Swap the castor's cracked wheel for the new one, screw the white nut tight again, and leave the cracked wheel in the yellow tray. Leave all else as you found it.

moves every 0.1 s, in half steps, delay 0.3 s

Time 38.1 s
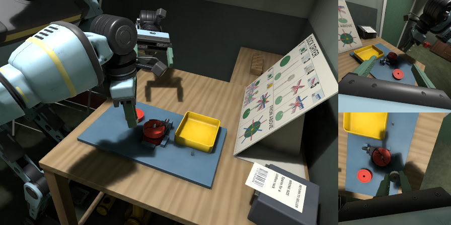C536 R484596367518598500509498400026e421561316 L495578417513530406402492484097e473621516

L501502499e517448561
Le523422585
L501500504e515426571
Le510436551
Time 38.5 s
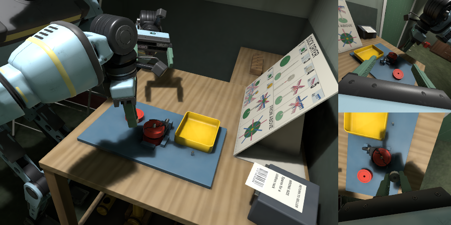C536 R485596367518598500509498400026e421561316 L495578417513530406402492484097e473621516

Le509436547
Le508438540
Le506440536
Le505442531
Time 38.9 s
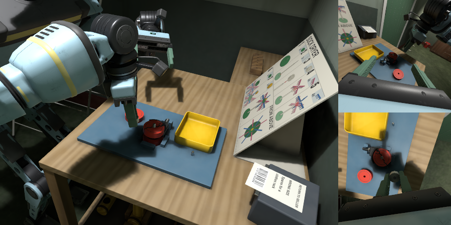C536 R485595367518598500509498400026e421561316 L495578417514530406402492483097e477606531

Le504444524
L500502500e502446520
Le501450518
L500500503501500501500e501452516
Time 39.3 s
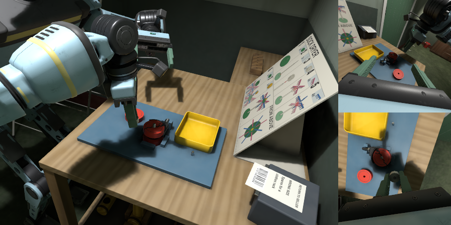C536 R485596367518598500509498400026e421562316 L495578417514530406402492483097e478593539

Le500456514
L500500500e500458511
Le500462508
hold
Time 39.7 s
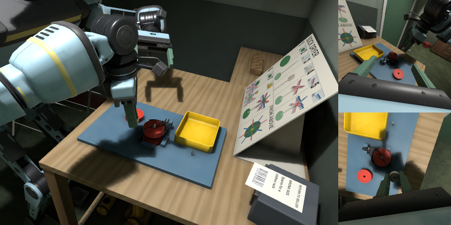C536 R485596367518598500509498400026e421562316 L495578417514530406402492483097e478582543

hold
hold
R497500500 L500502497
R486498491500504494500 L500506483507504499500
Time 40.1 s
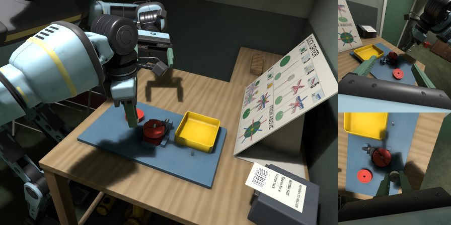C536 R485596367518598500509498400026e421561316 L495578417513530406402492483097e478575544

R469496479502510487500 L502512465516508499496
R450494465503516480500 L504516446524510499500e547488433
R437492458503518477500 L504520435530512496493e553482414
R432488455503520475500 L504520432531514495500e550478402
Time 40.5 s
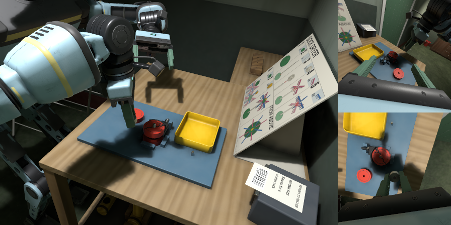C536 R483595366521598500507498400026e420562315 L495579414512534407401493485097e480575543

R436490456502520476500 L504522432531514498500e543478401
R448492466502516482500 L506524434531514498500
R464494477502512487500 L507528432533514497495
R482498487 L507530435533512497500
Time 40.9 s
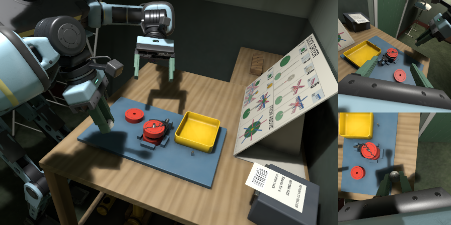C536 R469594357538593498493500400026e404564303 L496584401504553415400497493090e490572525

L506532439530512496497
L506536445530514496500
L505540451530514496500
L504534460526510498500
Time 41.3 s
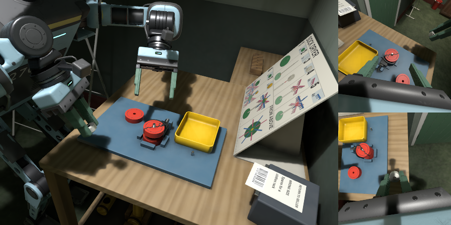C536 R463593353545589495486502401026e392565298 L497590386497572430400499503082e496568503

L503526472520508498500
L502514487
L500506497
hold
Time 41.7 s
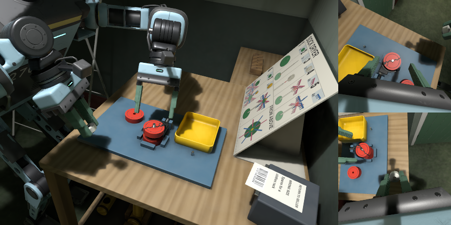C536 R463593353544589495486502401026e392565298 L498597376493584447401500512082e497565484

L500500500
L500502497500500500493
L502516493
L503532492500500500491
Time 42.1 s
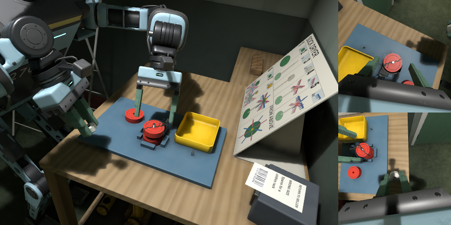C536 R463593353545589495486502401026e392565298 L498598375493586449401500514082e496565480

L503540494
L502534496
L499522499
hold
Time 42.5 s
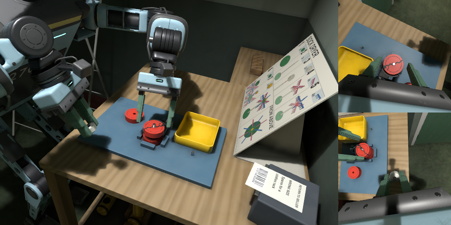C536 R463593353545589495486502401026e392565298 L498602374493586449401500514071e496566479

hold
L500500500500500500460
L500500500500500500460
L500500500500500500460
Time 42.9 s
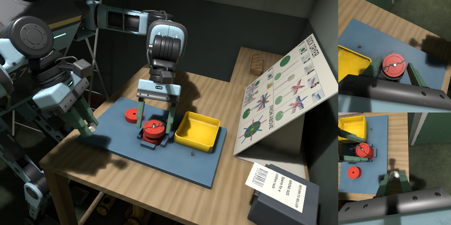C536 R463593353545589495486502401026e392565298 L498607374493586449401500514071e496569479

L500500500500500500460
L500500500500500500490
L500500500500500500490
L500500500500500500490
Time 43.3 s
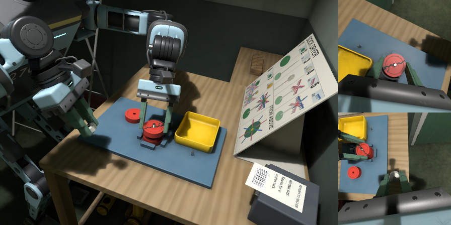C536 R463593353544589495486502401026e392565298 L498607374493586449401500514056e496569479

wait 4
L500480500
L503460500
L506450500500496500500
L511456503500492500500e499466499
L525468506500480500500
L539484509500468500500
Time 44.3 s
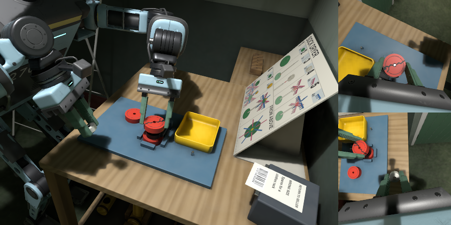C536 R463593353545589495486502401026e392565298 L499602374493586449401500513056e496567478

L546496511500464500500
L546498511500464500500
R500498500 L544500511500464500500
L544500511501462499500
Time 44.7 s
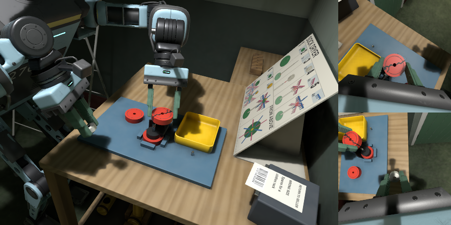C536 R463593353544589495486502401026e392564298 L505596375502586448400500496056e496561479

L544502511501462499500
L541504511500464500500
L542508512500464500500
L544510514501464499500
